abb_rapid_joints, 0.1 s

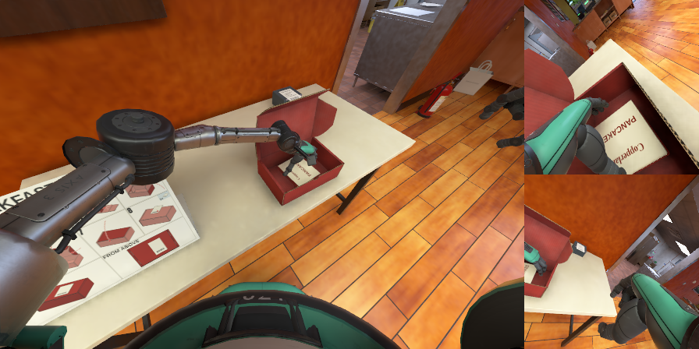R joints -1 46 51 123 68 -89 -8, 397 -467 1130, 31 2 -95, 95 10 31, 32, tips 15 15 125, 15 79 125, 6 44 74, -10 40 66, -22 39 60. L joints 83 0 -108 58 80 -33 11, 548 -146 837, 3 3 -100, -58 81 0, 96, tips 16 31 111, 21 -118 118, 4 -116 119, -12 -116 116, -28 -107 100. Torso joints 298. Base. Head 0 48. Camera 110 0 1346, 61 0 -79, 0 -100 0
T_ROB_R: MoveAbsJ [-0.6,45.8,51.0,122.7,68.4,-88.6,-8.0], vmax, fine, tool0;
T_ROB_R: g_MoveTo 32.0;
T_ROB_R: Set_thumb [14.9,14.5,124.5];
T_ROB_R: Set_index [15.1,79.3,125.5];
T_ROB_R: Set_middle [6.5,43.7,73.7];
T_ROB_R: Set_ring [-9.9,40.0,65.8];
T_ROB_R: Set_little [-21.6,38.7,59.5];
T_ROB_L: MoveAbsJ [82.8,0.0,-108.1,58.3,79.8,-32.6,11.5], vmax, fine, tool0;
T_ROB_L: g_MoveTo 96.0;
T_ROB_L: Set_thumb [16.0,31.5,110.5];
T_ROB_L: Set_index [21.3,-117.8,118.2];
T_ROB_L: Set_middle [4.0,-116.5,119.4];
T_ROB_L: Set_ring [-12.2,-115.8,115.8];
T_ROB_L: Set_little [-27.9,-107.1,100.4];
Set_torso [297.7];
Set_base [0.0,0.0,0.0];
Set_head [0.1,47.9];

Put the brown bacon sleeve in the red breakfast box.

T_ROB_R: MoveAbsJ [-0.6,45.7,51.1,122.7,68.4,-88.6,-8.1], vmax, fine, tool0;
T_ROB_R: g_MoveTo 31.8;
T_ROB_R: Set_thumb [14.8,14.4,124.5];
T_ROB_R: Set_index [15.3,78.9,125.2];
T_ROB_R: Set_middle [6.5,43.7,73.8];
T_ROB_R: Set_ring [-9.9,39.9,65.8];
T_ROB_R: Set_little [-21.3,38.7,59.5];
T_ROB_L: MoveAbsJ [89.7,2.6,-108.2,68.6,73.8,-37.5,21.4], vmax, fine, tool0;
T_ROB_L: Set_thumb [15.1,36.2,106.7];
T_ROB_L: Set_index [21.3,-123.8,112.6];
T_ROB_L: Set_middle [4.1,-123.7,114.1];
T_ROB_L: Set_ring [-12.2,-122.7,111.2];
T_ROB_L: Set_little [-28.4,-118.6,91.3];
